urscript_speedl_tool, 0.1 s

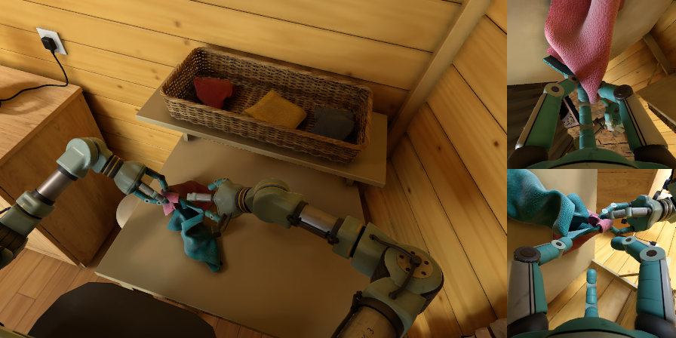R -81 689 427, -68 63 38, -32 -72 62, 65, tips 0 -40 146, 35 20 146, -35 20 146. L -195 743 467, 82 54 -18, 27 -10 96, 5, tips 0 6 147, 11 -8 147, 3 -12 143. Base. Camera 874, 6 79 61, 100 -7 0

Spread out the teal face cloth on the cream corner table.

speedl(in_tool([0.017, 0.013, 0.016, 0.21, -0.19, 0.62]), a=5) # right
rq_move(139) # right
set_thumb([0.000, 0.000, 0.000]) # right
set_index([0.000, 0.000, 0.000]) # right
set_middle([0.000, 0.000, 0.000]) # right
speedl(in_tool([0.000, 0.000, 0.000, 0.00, 0.00, 0.00]), a=5) # left
rq_move(166) # left
set_thumb([0.000, 0.000, 0.000]) # left
set_index([0.000, 0.000, 0.000]) # left
set_middle([0.000, 0.000, 0.000]) # left
set_base([0.000, 0.000, 0.00])
